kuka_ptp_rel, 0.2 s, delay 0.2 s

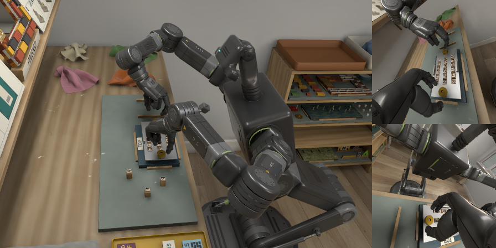R joints 136 35 -100 94 149 -95 -90, 433 -114 106, 0 0 -100, -87 49 0, 42, tips 15 18 124, 24 75 125, 6 76 125, -10 41 60, -22 40 55. L joints 144 54 -99 124 112 -58 11, 436 102 107, 0 -1 -100, -49 87 -1, 42, tips 17 -19 124, 23 -75 125, 6 -75 125, -10 -41 61, -21 -40 56. Torso joints 93. Base. Camera 592 1049 894, -19 -79 -58, -98 18 8

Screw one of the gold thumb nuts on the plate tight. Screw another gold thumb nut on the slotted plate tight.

R: PTP_REL {A1 -0.19, A2 0.34, A3 1.77, A4 -1.38, A5 -0.64, A6 -6.15, A7 -4.69}
R: GRIP(42.7)
R: SET_ring({ring_x 0.0, ring_y -0.1, ring_z 1.6})
L: PTP_REL {A1 2.37, A2 1.98, A3 0.14, A4 0.20, A5 -1.23, A6 -3.42, A7 4.77}
L: GRIP(42.3)
